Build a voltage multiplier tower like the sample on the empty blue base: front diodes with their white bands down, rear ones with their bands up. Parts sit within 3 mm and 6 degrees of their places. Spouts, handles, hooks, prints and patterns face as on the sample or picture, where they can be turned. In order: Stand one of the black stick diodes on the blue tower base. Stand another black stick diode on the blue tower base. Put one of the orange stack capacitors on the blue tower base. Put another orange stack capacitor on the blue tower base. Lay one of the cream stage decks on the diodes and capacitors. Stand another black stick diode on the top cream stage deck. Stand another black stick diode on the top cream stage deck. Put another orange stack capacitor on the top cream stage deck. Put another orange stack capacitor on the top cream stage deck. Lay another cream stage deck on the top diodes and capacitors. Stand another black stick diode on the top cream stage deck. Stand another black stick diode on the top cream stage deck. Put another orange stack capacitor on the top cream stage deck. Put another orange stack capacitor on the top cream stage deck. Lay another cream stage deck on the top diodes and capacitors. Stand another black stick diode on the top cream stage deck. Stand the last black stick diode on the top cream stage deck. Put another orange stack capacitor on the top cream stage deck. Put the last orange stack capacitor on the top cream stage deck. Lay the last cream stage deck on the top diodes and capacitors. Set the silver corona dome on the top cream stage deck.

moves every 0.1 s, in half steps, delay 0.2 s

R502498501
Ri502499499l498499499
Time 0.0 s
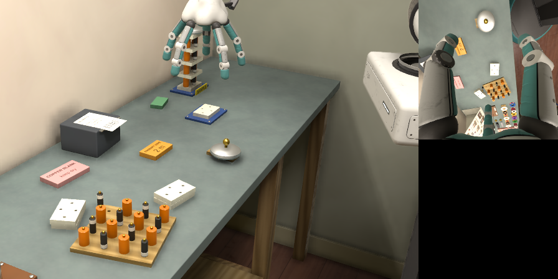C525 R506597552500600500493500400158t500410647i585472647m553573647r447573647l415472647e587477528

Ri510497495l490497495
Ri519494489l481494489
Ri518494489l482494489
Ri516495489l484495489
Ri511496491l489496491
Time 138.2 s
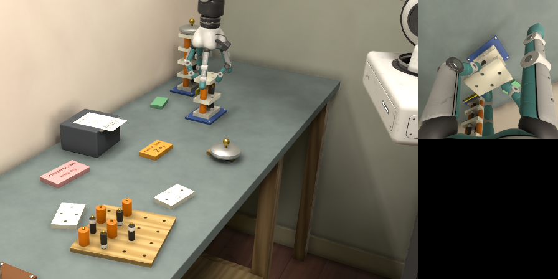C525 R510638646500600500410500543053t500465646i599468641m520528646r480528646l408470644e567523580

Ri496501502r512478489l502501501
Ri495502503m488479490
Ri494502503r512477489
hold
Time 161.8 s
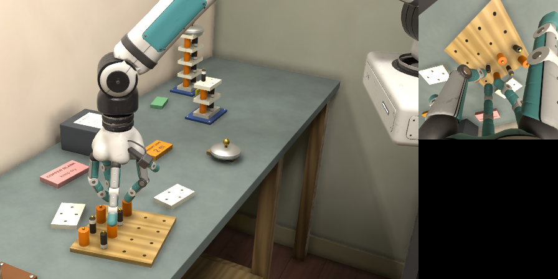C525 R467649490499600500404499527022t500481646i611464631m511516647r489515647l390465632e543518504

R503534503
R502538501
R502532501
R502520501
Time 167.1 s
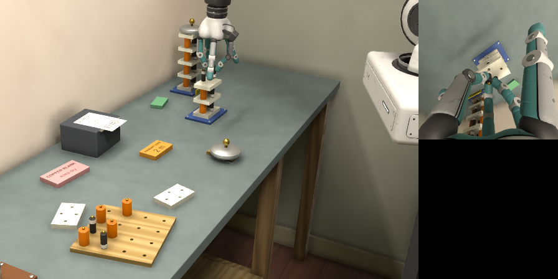C525 R515630644501600500409501542006t500489646i600468640m507510646r494509646l405469643e571515578

hold
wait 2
R502496494
hold
hold
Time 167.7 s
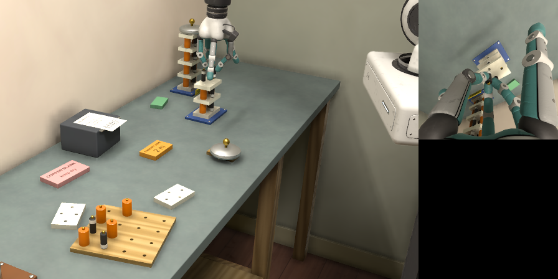C525 R515630644500600500409501542006t500489646i600468640m507510646r494509646l405469643e571515578

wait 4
R501504498500500503500
R500508500499500504500
R500510500
R500510500
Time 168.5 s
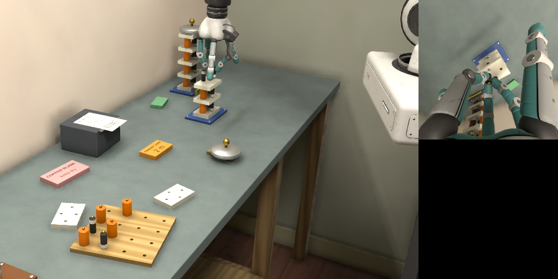C525 R515631644500600500409500542006t500489646i600468640m507510646r494509646l405469643e571515578

R501510498
R503508497
R504506498
R504504498
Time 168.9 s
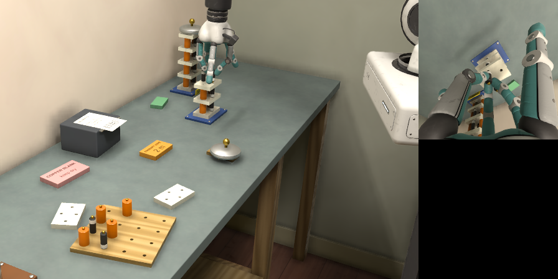C525 R514633644499600499409499542006t500489646i600468640m507510646r494509646l405469643e570516579

R503506497
R503508497
R503508497
R503508497
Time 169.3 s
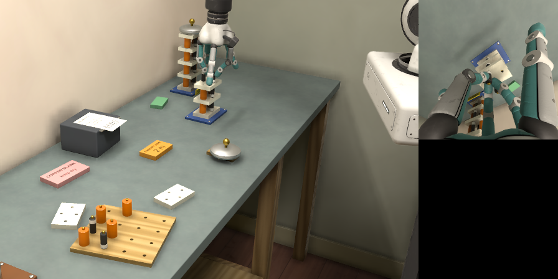C525 R514634644499600499409499542006t500489646i600468640m507510646r494509646l405469643e570517579

R503512497
R504514495
R504514495
hold
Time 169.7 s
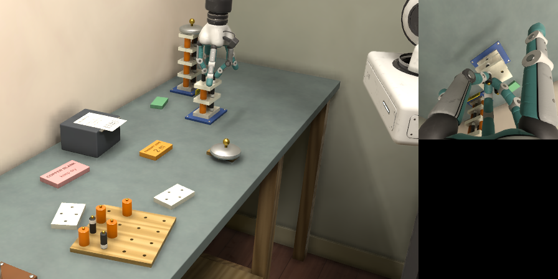C525 R514635644498600499409499542006t500489646i600468640m507510646r494509646l405469643e570517579

R503514497
hold
R503512497
R503506497
R501500498t500519487m489484487r511484487l496499498
R501498498t500507496m496494496r504494496l499500499
Rt500500499m500501500r500501500l501500500
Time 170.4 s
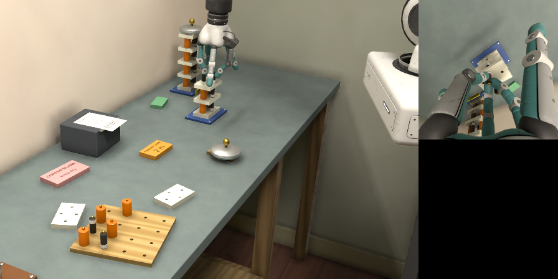C525 R515635644498600499409499542006t500489646i600468640m507510646r494509646l405469643e570517579

Rt500500499
Rm500501500r500501500l503501502
Rt500500499r500501500l501500501
Rt500497500i502499498m502502500r498503500l499500500
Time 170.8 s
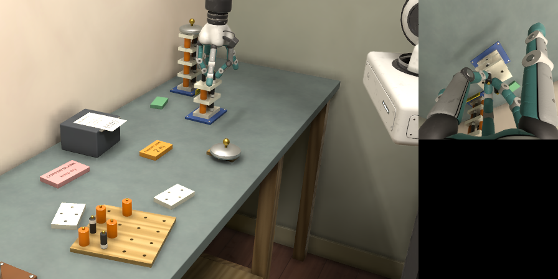C525 R514635644499600499409499542010t500487646i600468640m508511646r493510646l406469643e570517579

Rt500495500m503504499r496505499l497499498
Rl496499498
Rt500498500i506498496m501502500r498503500l493498495
R501494498t500500501i508498494r499501501l491497494
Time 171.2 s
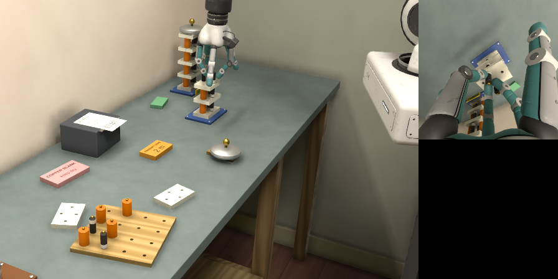C525 R514635644499600499409499542017t500483646i601467639m510513646r491513646l405469643e570517579

R501480498t500500501i508497493m500500501l488496491
R501466496t500497501i506498494m502503501r498503501l490497492
R498464480t500496500i504499496l493498494
R491470461i503499497m502503500r498503500
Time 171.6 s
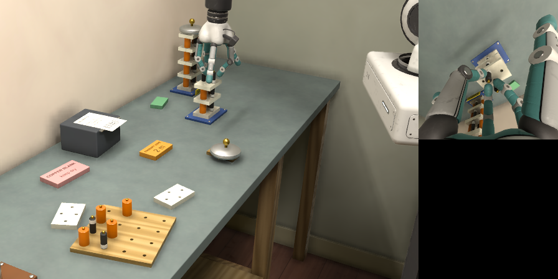C525 R514632644499600499409499542021t500482647i609464633m511515646r489515646l395466636e571516579

R482480435l496499496
R475490411t500499500
R472500396
R472506393500498500500l496499496
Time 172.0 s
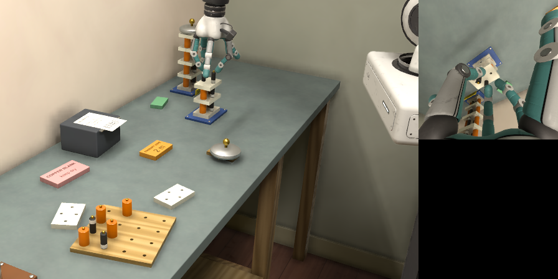C525 R511628634499600499409499542028t500478647i612463629m513518646r487518646l390464632e571510573

R472510393
R472510393
R472512393
R471512395498498499500
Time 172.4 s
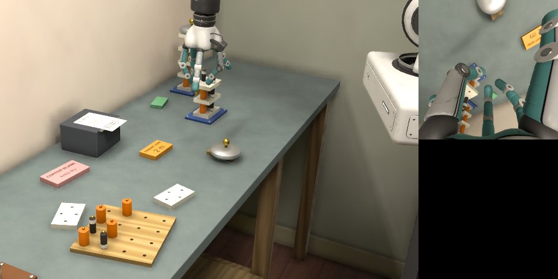C525 R504629611499600500409499541029t500478647i612463629m513518646r487518646l390465632e567503563

R471512395
R471512395
R471512395
R471512395
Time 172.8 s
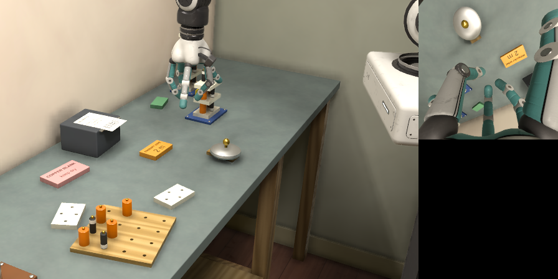C525 R498632588499600500409500540029t500478647i612463629m513518646r487518646l389464631e563500553

R471512395500498500500
R472512396
R472512396
R472512396
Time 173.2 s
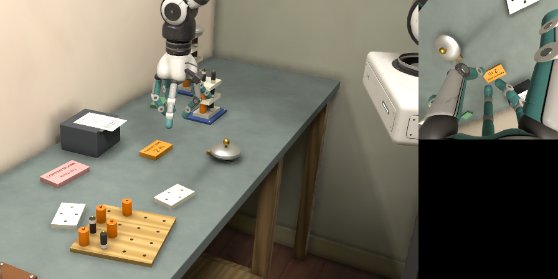C525 R490635565500600500408500540029t500478647i612463629m513518646r487518646l389464631e559500542

R471512395499498502500
R471512395
R471512395
R472512396
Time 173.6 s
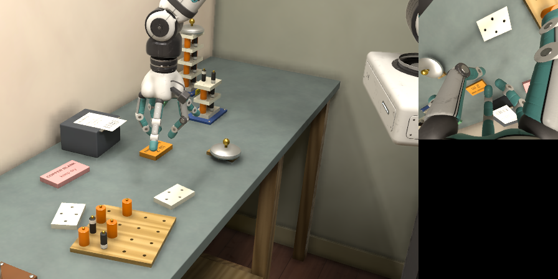C525 R484638542500600500408500539029t500478647i612463629m513518646r487518646l389464631e554501532

R471512397500498500500
R471512397
R471512397
R471512397
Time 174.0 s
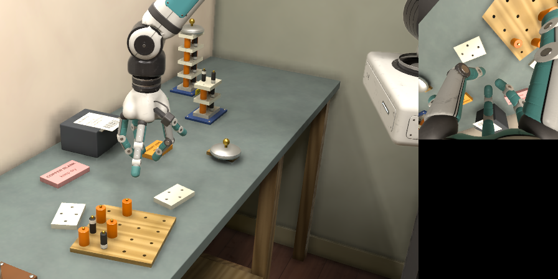C525 R477641519500600501408500538029t500478647i612463629m513518646r487518646l389464631e549505520

R471512397
R473512399
R475514406500498500500
R479516417
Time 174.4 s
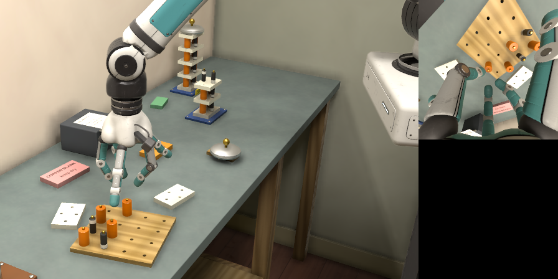C525 R470645496500600501408500538029t500478647i612463629m513518646r487518646l389464631e545512509

R487516444
R492514472
R498508490
hold
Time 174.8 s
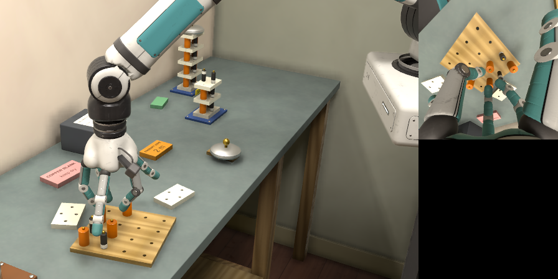C525 R465648481500600501407500537029t500478647i612463629m513518646r487518646l389464631e543521500

hold
hold
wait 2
R500498506
R502498507
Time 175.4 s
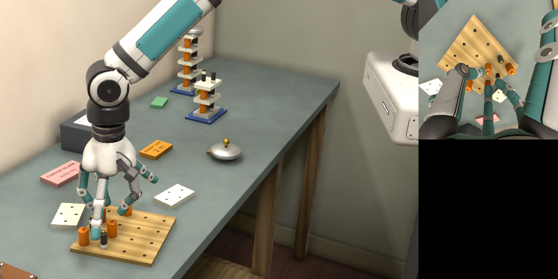C525 R465649480500600501407500537029t500478647i612463629m513518646r487518646l389464631e542522499

hold
R502496501
hold
R502498501
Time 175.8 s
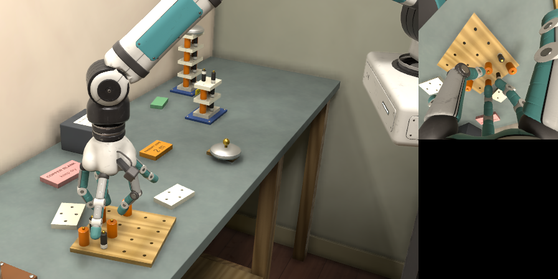C525 R465649480500600501407500537029t500478647i612463629m513518646r487518646l389464631e542522499

R503508503
R503520503
R503532503
R502538501
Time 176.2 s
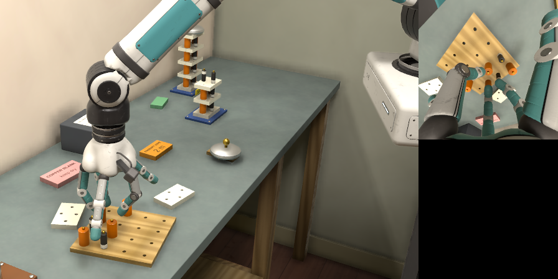C525 R465651480500600501407500537029t500478647i612463629m513518646r487518646l389464631e542522499

R502532501
R504522501
R502510501
hold
